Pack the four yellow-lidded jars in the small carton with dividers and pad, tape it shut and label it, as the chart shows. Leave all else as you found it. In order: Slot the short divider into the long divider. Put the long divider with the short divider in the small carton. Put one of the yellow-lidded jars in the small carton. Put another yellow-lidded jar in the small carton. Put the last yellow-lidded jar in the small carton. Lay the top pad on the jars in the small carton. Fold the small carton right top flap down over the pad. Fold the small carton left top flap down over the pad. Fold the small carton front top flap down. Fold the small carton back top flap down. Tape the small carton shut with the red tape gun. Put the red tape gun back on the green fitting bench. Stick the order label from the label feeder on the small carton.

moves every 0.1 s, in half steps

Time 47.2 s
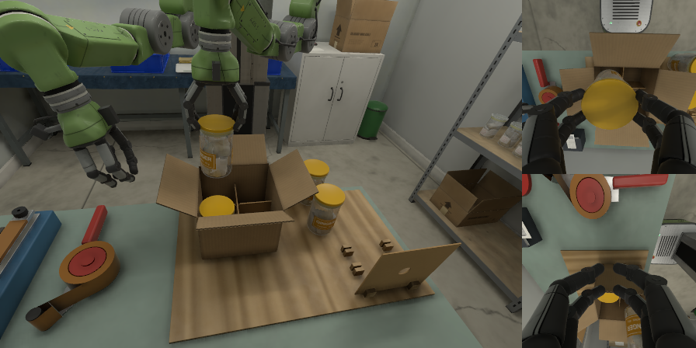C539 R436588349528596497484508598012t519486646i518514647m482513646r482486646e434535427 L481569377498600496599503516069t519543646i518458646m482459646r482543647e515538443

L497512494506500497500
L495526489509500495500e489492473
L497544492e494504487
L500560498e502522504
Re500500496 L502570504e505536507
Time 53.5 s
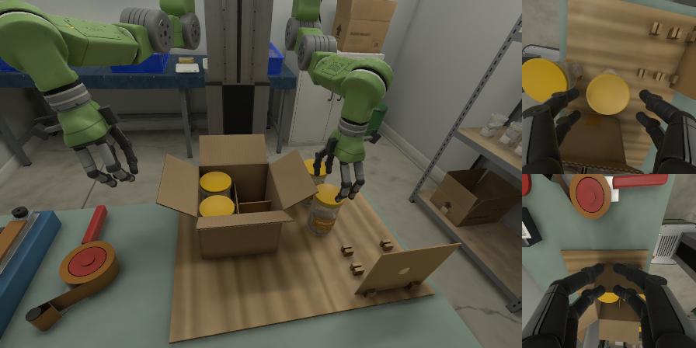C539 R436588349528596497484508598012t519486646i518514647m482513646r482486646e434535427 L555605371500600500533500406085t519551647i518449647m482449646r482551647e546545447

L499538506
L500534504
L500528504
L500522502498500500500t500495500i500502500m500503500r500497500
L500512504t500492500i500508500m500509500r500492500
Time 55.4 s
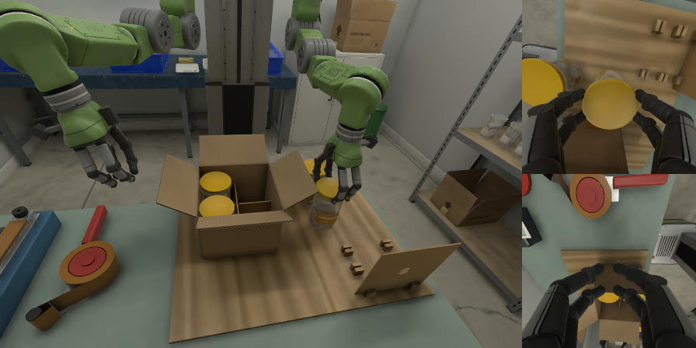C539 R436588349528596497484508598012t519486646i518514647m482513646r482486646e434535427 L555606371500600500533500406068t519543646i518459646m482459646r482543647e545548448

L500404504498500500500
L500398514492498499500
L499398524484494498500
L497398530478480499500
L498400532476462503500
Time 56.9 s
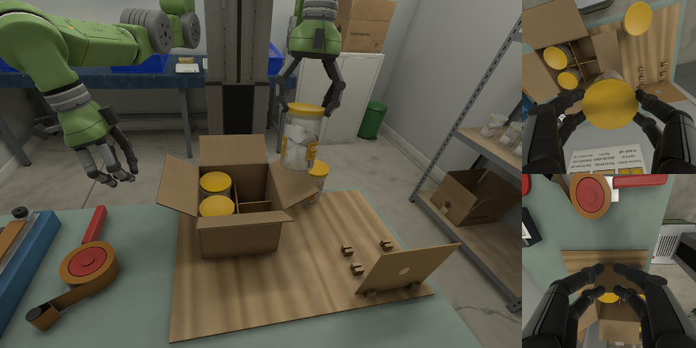C539 R436587349528596497484508598012t519486646i518514647m482513646r482486646e434535427 L525554369498598480600501496068t519543646i518459646m482459646r482543647e536536448

L407506448523466507500
L412524454521472504500
L435548459520480500500
L464566468520490498500
L488560483510496499500
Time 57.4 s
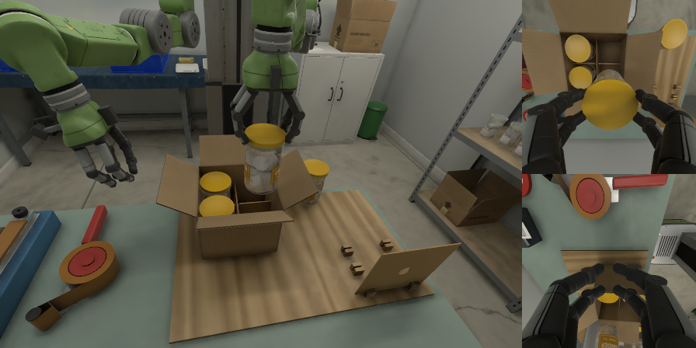C539 R436588349528596496484508598012t519486646i518514647m482513646r482486646e434536427 L507565357501600500599499516068t519543646i518459646m482459646r482543647e525529428

L500544498
L505522505
Le503466510
Le503458508
Le503456508
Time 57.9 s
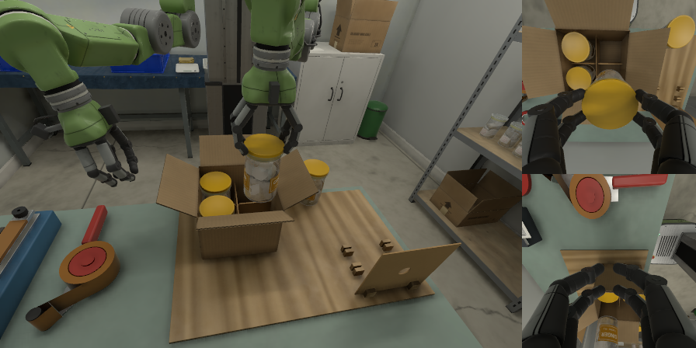C539 R436587349528596496484508598012t519486646i518514647m482513646r482486646e434536427 L507570357500600499599500516068t519543646i518459646m482459646r482543647e525534428

hold
hold
L504520502502500500500
L506542501e504520498
L504558502e504524504
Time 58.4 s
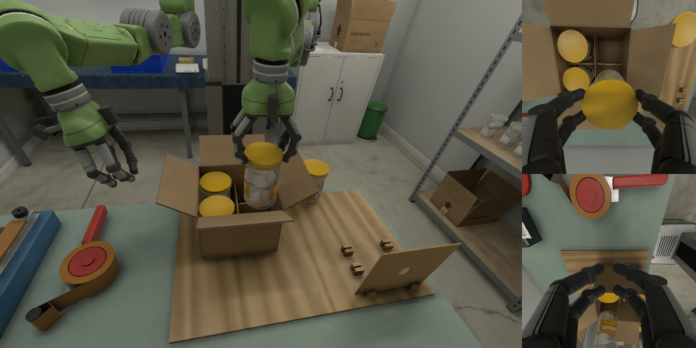C539 R436588349528596497484508598012t519486646i518514647m482513646r482486646e434535427 L508576357500600500599500516068t519543646i518459646m482459646r482543647e525536428

L502566504e505530507
L502568504
L500568504
L498566502500500498500
L496564502501500494500
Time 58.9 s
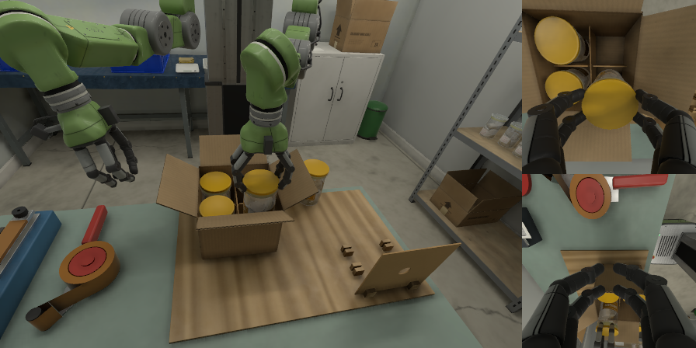C539 R436588349528596497484508598012t519486646i518514647m482513646r482486646e434536427 L507595357502600501599498516068t519543646i518459646m482459646r482543647e525546430

L494558503501500492500t499482498i501530494m501530494r501467493
L494554503499500492500i501530494m501530494r501467493
L496542502499500494500i501530494m501530494r501467493
L498530502500500496500i501530494m501530494r501467493
L500522504i501530494m501530494r501467493
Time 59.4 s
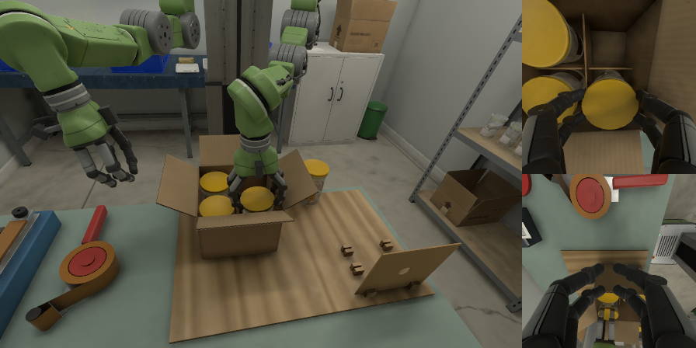C539 R436588349528596497484508598012t519486646i518514647m482513646r482486646e434536427 L506608357508600502598492516068t519543647i518459646m482459646r482543647e523549430

L498516504500500496500i501530494m501530494r501467493
L494514503499502494500i501530494m501530494r501467493
L494512501i501529494m501530494r501467493
L498508502500500498500i501529494m501530494r501467493
Lt499486498i501522496m501523496r501474496
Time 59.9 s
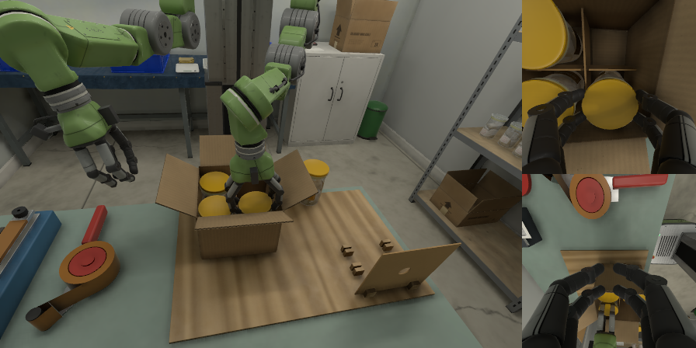C539 R436588349528596497484508598012t519486646i518514647m482513646r482486646e434536427 L505611356511599502598489516068t519544647i518459646m482459646r482544647e521549429

Lt500495500i500508500m500508500r500491500
Lt500501500i500499500m500499500r500501500
Lt500501500i500499500m500499500r500501500
Lt500501500i500498500m500498500r500501500
Lt500501500i500497500m500497500r500502500
L500500504t500502500m500496500r500502500
Li500496500m500495500r500503500
Lm500494500
Li500495500
Lt500499500m500493500r500504500
Li500495500
Li500494499m500492499r500505499
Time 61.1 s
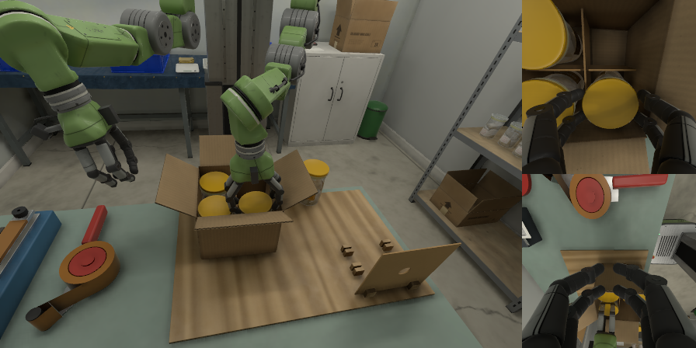C539 R436588349528596497484508598012t519486646i518514647m482513646r482486646e434536427 L505611356511599502598489516075t519548647i518457647m482458647r482546647e521550429

hold
Lm500491499r500506499
Li500494500
Lm500491500r500507499
Lr500508499
Lm500491500r500509499
Lm500491500
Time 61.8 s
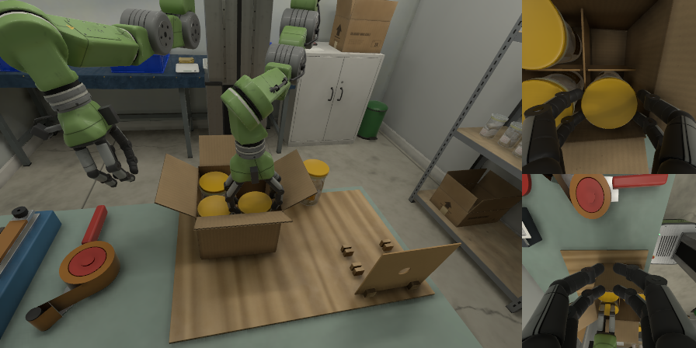C539 R436588349528596497484508598012t519486646i518514647m482513646r482486646e434536427 L505611356511599502598489516076t519547647i518455646m482456646r482545647e521550429

L500494504r500510499
L502486504m500491500r500511499
L504476504
L508466503t500502500i500497500m500491499r500510499
L506446503500500502500t500504500i500497500m500488499r500511499
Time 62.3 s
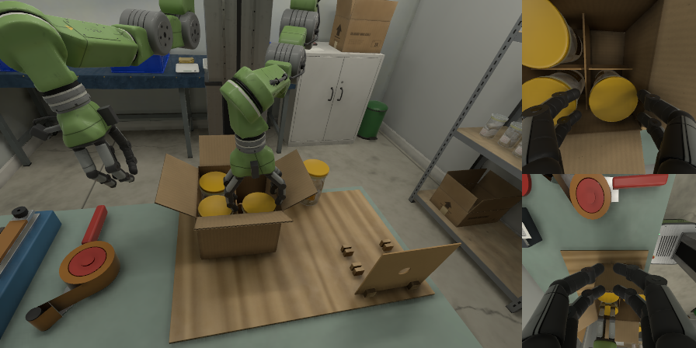C539 R436588349528596497484508598012t519486646i518514647m482513646r482486646e434536427 L505606356511599502598489516081t519548647i518450646m482448646r482554646e521549429

L505430505499500508500t499503500i500498500m500498500r500501500
L509414511499502512500i500499500m500503500r500495501
L520410520500506516500m500506500r500493501
L543434541499514512500
L568468563501522506500
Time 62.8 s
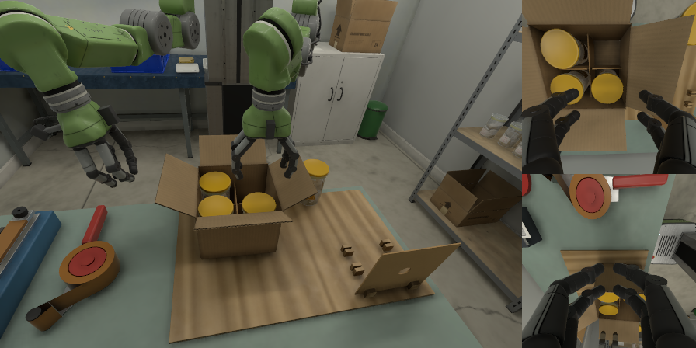C539 R436588349528596497484508598012t519486646i518514647m482513646r482486646e434536427 L510586361501600500599499511086t518550647i518449646m482448646r482552646e527545434

L579490575502524502500
L581496577502526500500
L581500577502526498500
L581502575502526498500
L583502575502526500500
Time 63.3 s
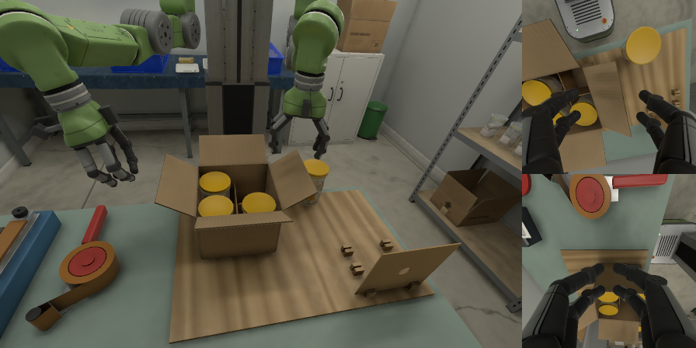C539 R436587349528596497484508598012t519486646i518514647m482513646r482486646e434536427 L531585381500600499599500487086t518550647i518449646m482449646r482552646e537548454

L583502575502526500500
L581512575502526498500e520492568
L575526572502524498500e514498567
L552552552502518498500e508518549
L530578529
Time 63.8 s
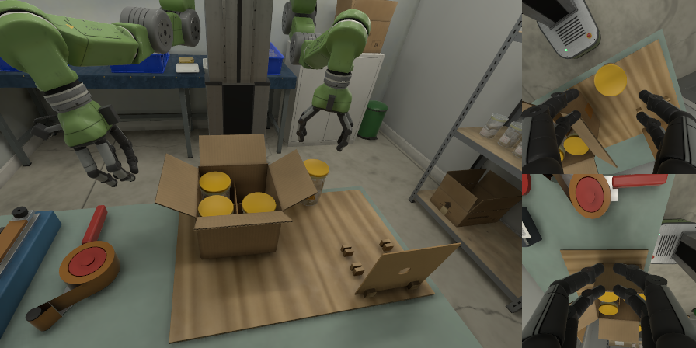C539 R436588349528596497484508598012t519486646i518514647m482513646r482486646e434535427 L550590399499600499594500466086t518551647i518449646m482449646r482551646e542549473

L511572511502502500500
L502550502
L500526502
L500508504
hold
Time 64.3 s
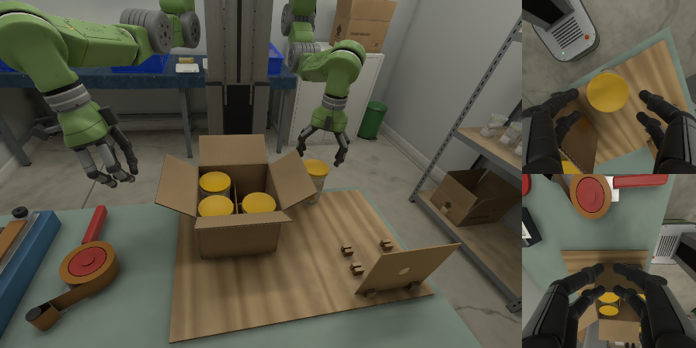C539 R436588349528596497484508598012t519486646i518514647m482513646r482486646e434536427 L551602400500600501594501465086t518551647i518449646m482449646r482551646e542556475

hold
L498516502500502498500
L498534502
L498540502
L498536502498500500500
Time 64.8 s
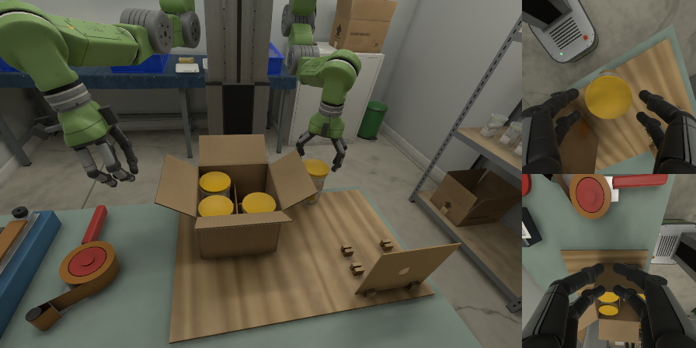C539 R436588349528596497484508598012t519486646i518514647m482513646r482486646e434536427 L551608400500600501593500464086t518551647i518449646m482449646r482551646e542558475

L498530504
L500522504i500504500m500504500r500497500
L500512504t500495500i500509500m500510500r500491500
Lt500490500i500511500m500511500r500488500
Lt500490500i500506500m500506500r500495500
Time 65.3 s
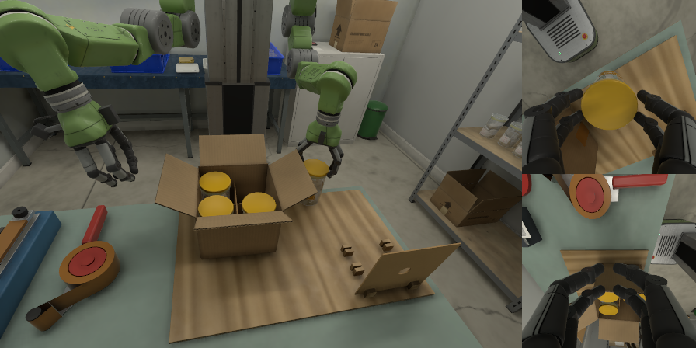C539 R436587349528596497484508598012t519486646i518514647m482513646r482486646e434536427 L551614400500600500593500464074t518546647i518456646m482456646r482545646e542561476

Lt500503500i500501500m500501500r500499500
Lt500498500i500513499m500514499r500487499
Lt500488499i500525497m500526497r500474497
Lt500480497i500532493m500532493r500466493
Lr500465493
Li500529494m500529494
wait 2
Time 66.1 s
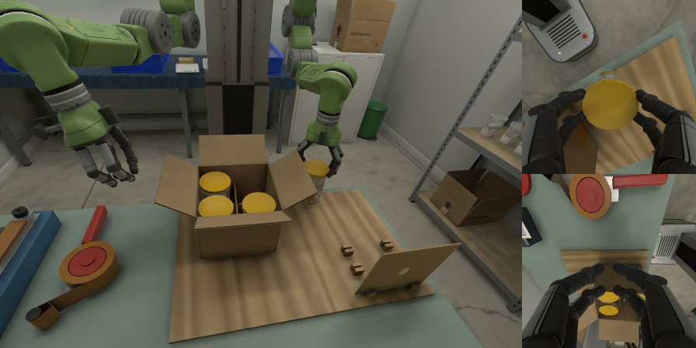C539 R436588349528596497484508598012t519486646i518514647m482513646r482486646e434536427 L551614400500600500593500464068t519544646i518460646m482460646r482545646e542561477

L500494502
L502470500
L504442498
L504420481
L506410461
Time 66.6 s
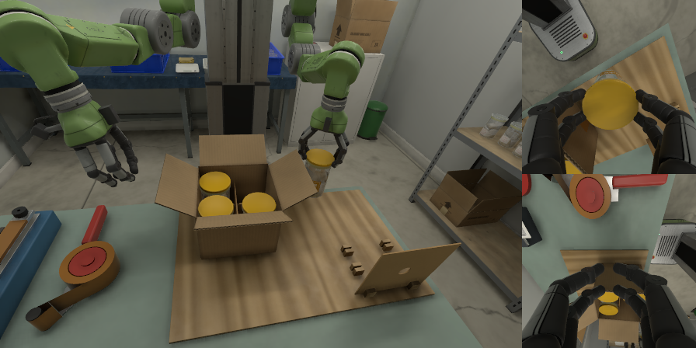C539 R436587349528596497484508598012t519486646i518514647m482513646r482486646e434536427 L551600397500600500593500464068t519544646i518460646m482460646r482544646e542556474

L504410449494502499500
L504414449488502499500
L505416455484500498500
L505416459480498498500
L502418466478496499500
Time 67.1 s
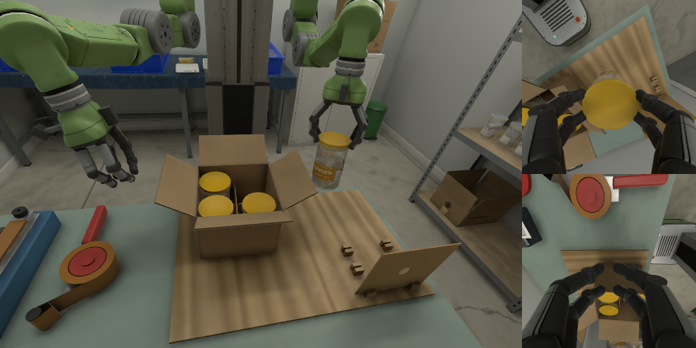C539 R436588349528596497484508598012t519486646i518514647m482513646r482486646e434536427 L553577383502599486593493465068t519544646i518460646m482460646r482544646e543547463

L503414473476492499500
L499408492476478503500
L487408512475466509500
L457434529477464513500
L426464539482468516500
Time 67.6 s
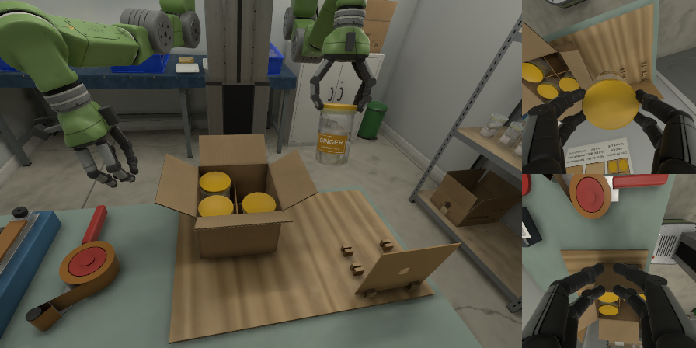C539 R436588349528596497484508598012t519486646i518514647m482513646r482486646e434536427 L546556384502594465599494491068t519544646i518460646m482460646r482544646e542544465

L409486535490476519500
L406498525498482518500
L406504519502486518500
L405504517504486518500
L407508513508488515500
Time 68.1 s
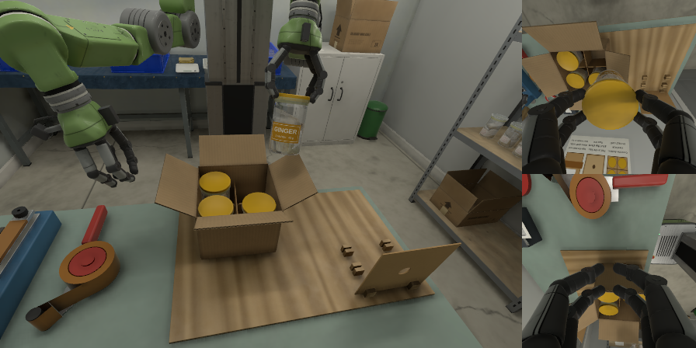C539 R436588349528596497484508598012t519486646i518514647m482513646r482486646e434536427 L520556389494593464599510508068t519544646i518460646m482460646r482544646e537549469

L410518508512492513500
L429542498517494506500e479500478
L452564487520496500500
L475560479522498497500
L489544477520500496500
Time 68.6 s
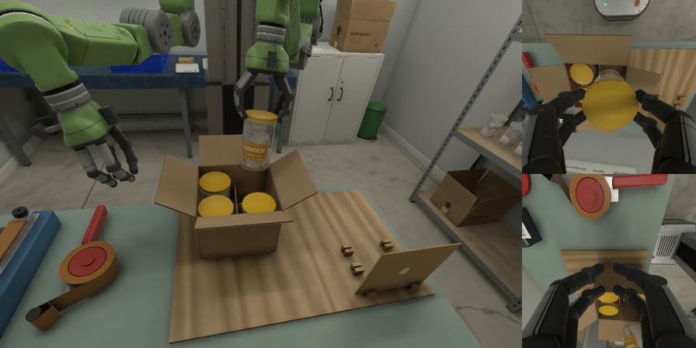C539 R436588349528596497484508598012t519486646i518514647m482513646r482486646e434535427 L505568386494598480599509514068t519544646i518460646m482460646r482544646e531549462

L498520486512500497500
L502506498
hold
hold
hold
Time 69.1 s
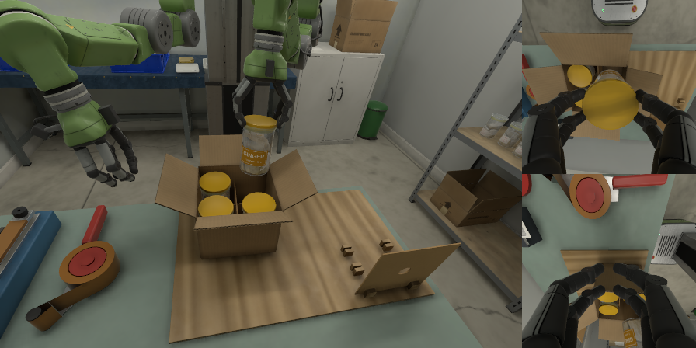C539 R436587349528596496484508598012t519486646i518514647m482513646r482486646e434535427 L505570385495598483599508515068t519544646i518460646m482460646r482544646e530547459

L502498502
L499498490508500497500
L493496475519500494500
L493502471523502493500
L493514477517500494500
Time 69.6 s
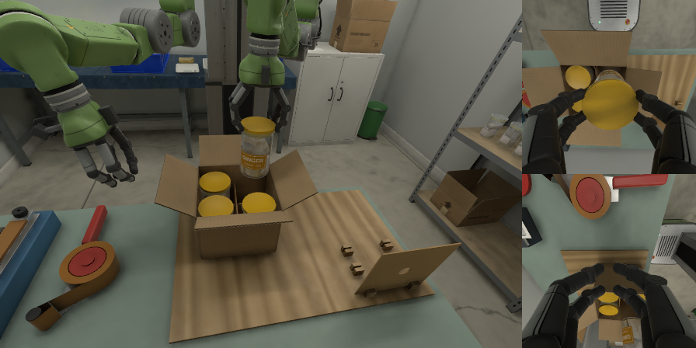C539 R436588349528596497484508598012t519486646i518514647m482513646r482486646e434535427 L504571380499600497599502515068t519544646i518460646m482460646r482544646e527539451

L497536488510500497500
L500554500504500500500
L505566505
L503570506
L500570502498500498500
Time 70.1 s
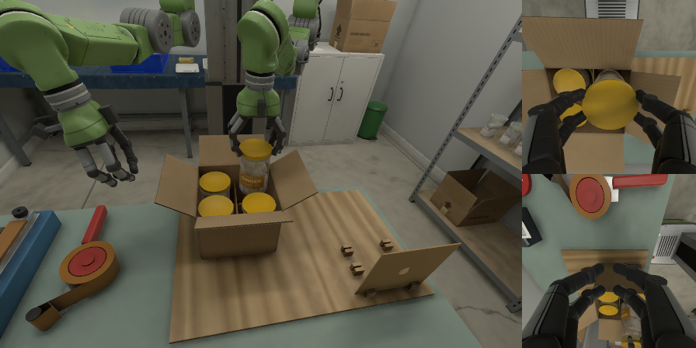C539 R436587349528596496484509598012t519486646i518514647m482513646r482486646e434535427 L504588379500600501599500515068t519544646i518460646m482460646r482544646e527549448

L496570500499500494500
L494566501501500492500
L494560501501500492500t499482498i501530493m501530493r501466493
L494552503499500494500
L498540504500500496500
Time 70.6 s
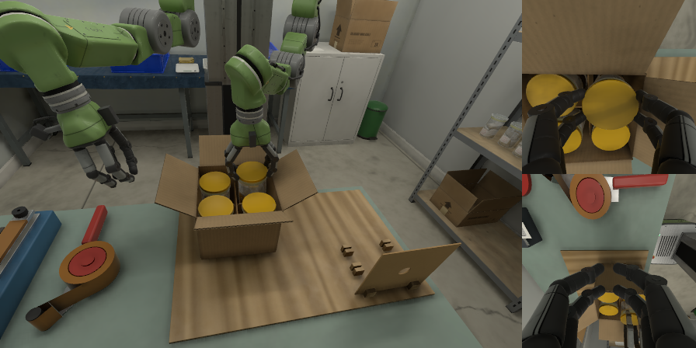C539 R436588349528596497484508598012t519486646i518514647m482513646r482486646e434535427 L502605379507600502599493515068t518544647i518460646m482460646r482544646e525558449

L500528504
L498522502500500496500i501529493m501529493r501466493
L496518502
L494514501499500494500
L496510502
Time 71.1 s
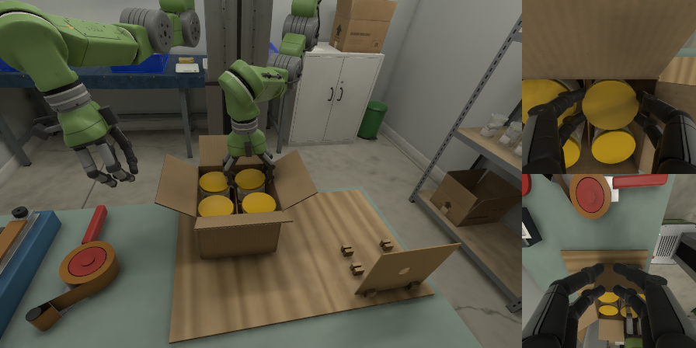C539 R436588349528596497484508598012t519486646i518514647m482513646r482486646e434535427 L501611379511599502598489515068t518544647i518460646m482460646r482545646e523560449

hold
L502502504t500491499i501515498m501515498r501482498
Lt500499500i500500501m500500501r500499500
Lt500501500i500499500m500499500r500501500
Lt500501500i500498500m500499500r500501500
Lt500502500i500498500m500498500r500502500
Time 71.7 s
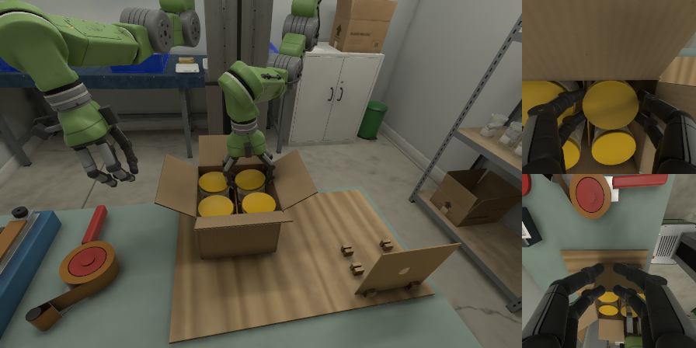C539 R436588349528596497484508598012t519486646i518514647m482513646r482486646e434535427 L501611379511599502598489515071t519546646i518459647m482458647r482546647e523560449

Lt500502500i500496500m500497500r500502500
Lr500503500
Li500495500m500496500
Lt500499500i500494500
Lm500495500r500504500
Li500493499m500495499
Lm500495499r500505499
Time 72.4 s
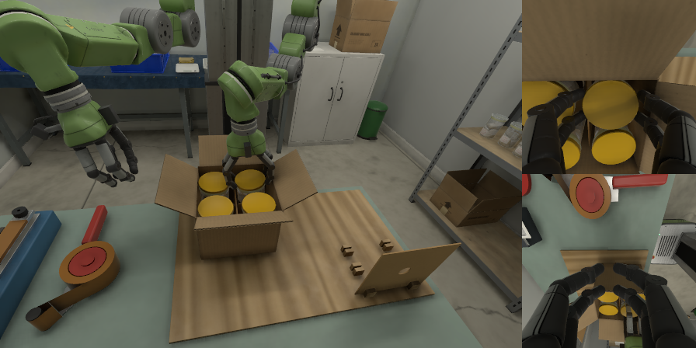C539 R436588349528596497484508598012t519486646i518514647m482513646r482486646e434535427 L501611379511599502598489515073t519547647i518458647m482457646r482546647e523560449

Li500493499m500495499
Li500493500m500495500r500506499
Li500493500m500495500
Li500492500m500495500r500507500
Lm500495500
Lr500508499
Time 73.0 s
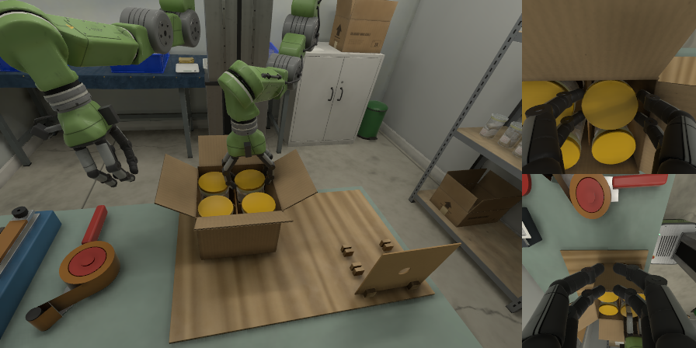C539 R436588349528596497484508598012t519486646i518514647m482513646r482486646e434535427 L501611379511599502598489515074t519547647i518457646m482456646r482546647e523560449

Li500492500
L500500502m500494500r500509499
L500492502i500491500
L502484502r500510499
L506474503
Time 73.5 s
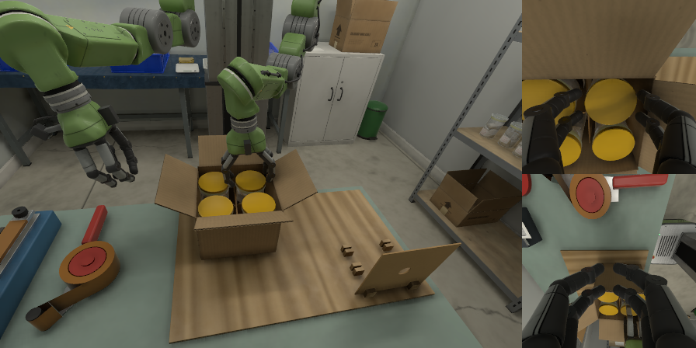C539 R436588349528596497484508598012t519486646i518514647m482513646r482486646e434535427 L501609379511599502598489515079t519547647i518452646m482452646r482550646e523560448

L508462503500500500500t500495500i500502500m500504501r500498500
L504446504500500504500t500490500i500512500m500512500r500488500
L504428500499502508500t500488500m500513500
L512414497497506512500t500489500i500512500m500512500r500487500
L527414491500514514500t500489500i500512500m500512500r500488500
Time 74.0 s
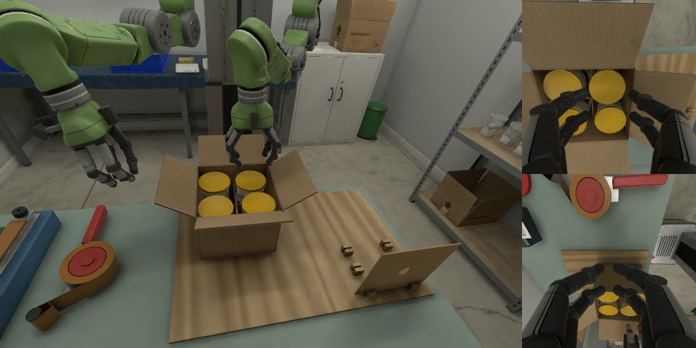C539 R436588349528596497484508598012t519486646i518514647m482513646r482486646e434535427 L503590378504600500599496511053t519533647i518464646m482465646r482538646e525553448

L558442477501530510500t500489500i500512500m500512500r500488500
L587472466501544506500t500488500i500512500m500512500r500488500
L598490460500550502500t500488500i500512500m500512500r500488500
L600496460500550500500t500495500i500512500m500510500r500489500
L600498462500552498500t500495500i500505500m500505500r500490500
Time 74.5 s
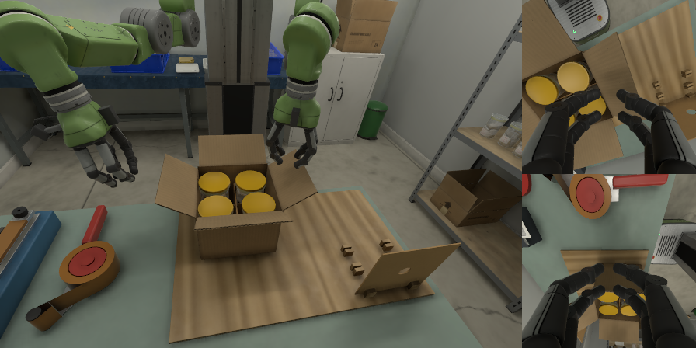C539 R436588349528596497484508598012t519486646i518514647m482513646r482486646e434535427 L526585368499600501595501470020t519518647i518482647m482482647r482520646e534545442

L598500462498552498500i500505500m500504500r500495500
L596500463498552500500t500499500i500501500m500501500
L598498462498552500500t500494498i500510497m500509497r500493497
L600498462498552498500t500499500i500501500m500501500r500498500
L598498460498550498500t500501501
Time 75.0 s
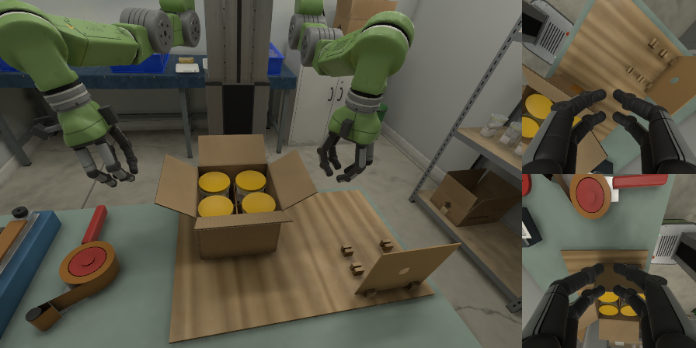C539 R436588349528596496484508598012t519486646i518514647m482513646r482486646e434535427 L553585357500600501570501428010t519513646i518487646m482487646r482514646e545539434

L598498460500550498500t500502501
L598498460498552498500
L598498462498552500500
L594504463498550500500e549444456
L581522468498544498500e544458461
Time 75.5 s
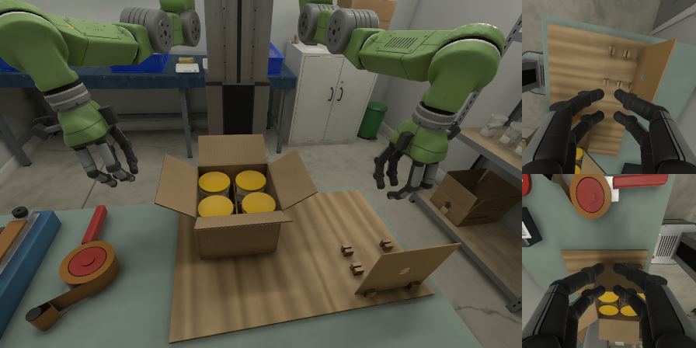C539 R436587349528596496484508598012t519486646i518514647m482513646r482486646e434535427 L579586346499600501529501404014t519515647i518485647m482485646r482515646e558526422

L562540477498532498500
L533546488498518498500
L509532495
L498520502
hold
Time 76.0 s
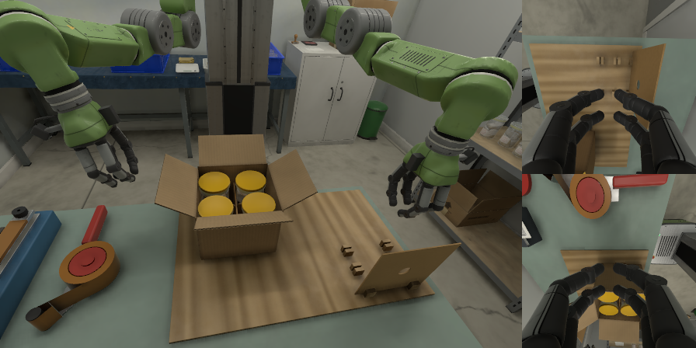C539 R436588349528596497484508598012t519486646i518514647m482513646r482486646e434536427 L586595343500600501518501402014t519515647i518485647m482485646r482515646e563525417

hold
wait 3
L498498504
hold
hold
hold
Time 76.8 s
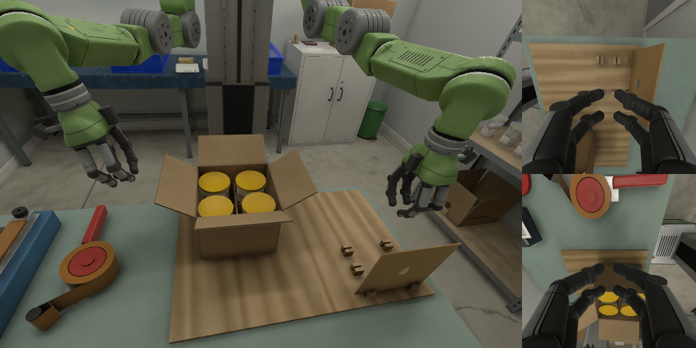C539 R436588349528596497484508598012t519486646i518514647m482513646r482486646e434536427 L586595343500600500518500402014t519515647i518485647m482485646r482515646e563526417

L498500504 B504500500
B514500500
L500500502 B525500500
B534500500
B538501501
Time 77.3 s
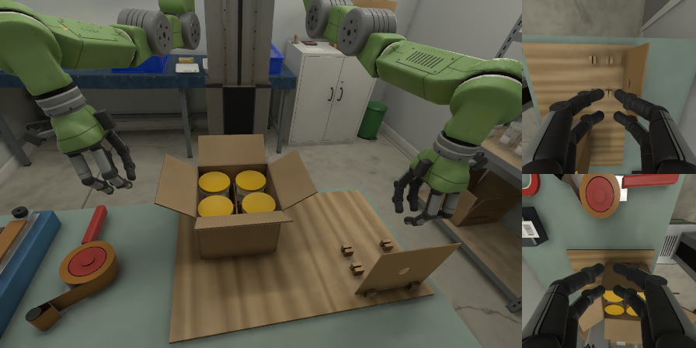C539 R438587341528596496484509598012t519486646i518514647m482513646r482486646e435536417 L587594335500600500518500402014t519515647i518485647m482485646r482515646e564525408

B536501501
B528500500
B517500500
hold
hold
